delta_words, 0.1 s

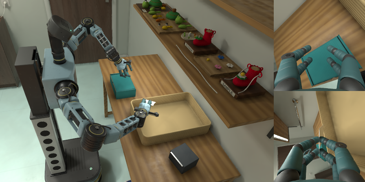R 125 899 946, 26 33 91, -9 94 -32, 0, tips 19 -6 130, 19 6 130, -19 5 130, -19 -6 130. L -5 899 1269, 50 84 20, -21 34 -92, 39, tips 19 27 131, 19 -29 131, -19 -27 131, -19 29 131. Base. Camera 1070, 4 64 76, 100 -7 0

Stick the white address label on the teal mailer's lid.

R left 35 away 67 ccw 8t500510495i500483491m500484491r500517490 L left 18 down 3 away 33 tipnear 7 ccw 10 tipright 1 close 9t500494500i500505500m500505500r500495500 B500500500
